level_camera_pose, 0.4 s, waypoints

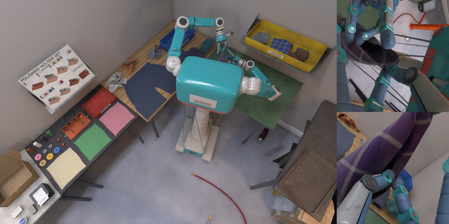R 387 1239 1136, -86 0 51, 51 0 86, 0, tips 0 -6 125, 89 0 115, 0 6 128, -93 0 112. L 356 1149 1125, 24 75 -62, 73 -56 -40, 0, tips 0 -2 122, 83 0 119, 0 -8 128, -85 0 117. Base. Camera 2350, -7 89 45, 100 8 0
R597810534414500551551500586000t500500500i500500500m500500500r500500500 L589787531524575438573444460000t500500500i500500500m500500500r500500500 B500500500

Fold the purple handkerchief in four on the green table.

R596809535414499551551501586000t500506497i504500497m500491496r499500499 Lt500487491i501500500m500529482
